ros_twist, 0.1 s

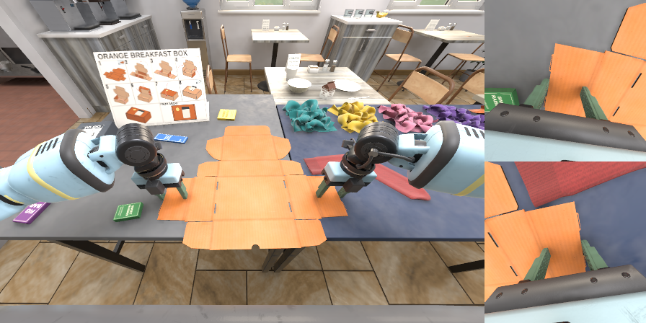R 474 -273 15, 0 7 -100, 3 -100 -7, 61. L 468 213 14, 0 -6 -100, 2 -100 6, 61. Base. Head 0 48. Camera 210 0 455, 67 0 -74, 0 -100 0

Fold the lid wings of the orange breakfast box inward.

right_twist: {linear: {x: 0.000, y: 0.031, z: 0.010}, angular: {x: -0.04, y: 0.00, z: -0.05}}
right_gripper: {position: 0.058}
left_twist: {linear: {x: 0.000, y: 0.030, z: 0.010}, angular: {x: 0.07, y: -0.01, z: 0.04}}
left_gripper: {position: 0.058}
cmd_vel: {linear: {x: 0.000, y: 0.000}, angular: {z: 0.00}}
head: {pan: 0.00, tilt: 0.00}
